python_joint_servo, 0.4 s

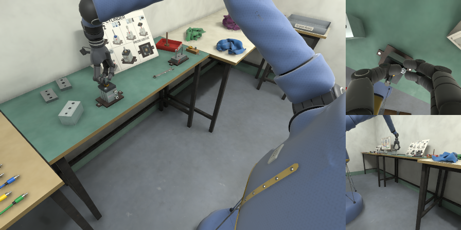R joints 128 11 -144 76 -53 46 -136, 937 -143 892, 0 0 -100, 32 -95 0, 4, tips 0 -15 158, 15 8 160, -15 14 160. Torso joints 444. Base. Camera 276 383 1420, 34 -64 -69, -87 -50 4
arm.servo_j([2.240, 0.186, -2.516, 1.327, -0.933, 0.808, -2.372])
arm.gripper.move(0.004)
arm.move_thumb(0.000, -0.015, 0.158)
arm.move_index(0.015, 0.008, 0.160)
arm.move_middle(-0.015, 0.014, 0.160)
torso.move(0.444)
base.move(0.000, 0.000, 0.000)

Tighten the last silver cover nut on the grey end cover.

arm.servo_j([2.215, 0.213, -2.452, 1.314, -1.019, 0.773, -2.108])
arm.gripper.move(0.000)
arm.move_thumb(0.000, -0.006, 0.153)
arm.move_index(0.015, 0.004, 0.157)
arm.move_middle(-0.015, 0.005, 0.156)
